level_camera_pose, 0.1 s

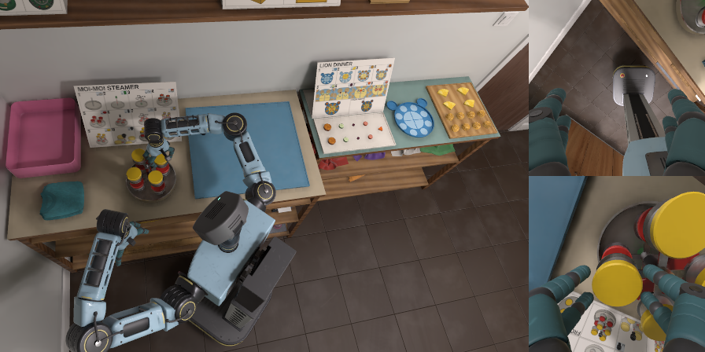R -249 1447 759, 0 100 0, -77 0 -64, 58, tips 18 -37 130, 19 37 131, -19 37 131, -19 -37 131. L -282 1259 331, 0 100 0, 55 0 83, 112, tips 19 66 131, 19 -66 131, -19 -66 131, -19 66 131. Base. Camera 1607, 12 89 43, 99 -14 0
R438862440500600500423500436058t500500500i500500500m500500500r500500500 L430815333500600500555500583112t500500500i500500500m500500500r500500500 B500500500

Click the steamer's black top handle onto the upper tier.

R439856441500600500422500438059t500500501i500501500
